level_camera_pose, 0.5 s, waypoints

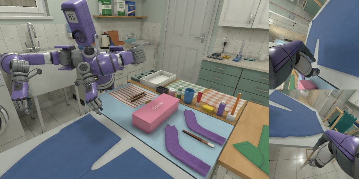R -508 440 627, 7 100 -3, 29 -5 -96, 17, tips 15 24 125, 15 69 126, 7 43 74, -10 40 66. L -162 440 636, 50 86 -6, -1 8 100, 13, tips 14 -27 125, 15 -67 126, 6 -43 74, -10 -41 66. Base. Camera 542, 1 45 89, 100 -3 0
R373610407507600497529495404017t500500500i500500500m500500500r500500500 L460610409550586494499508600013t500500500i500500500m500500500r500500500 B500500500

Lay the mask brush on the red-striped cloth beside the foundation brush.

L506608403550584479530506595012t500501500
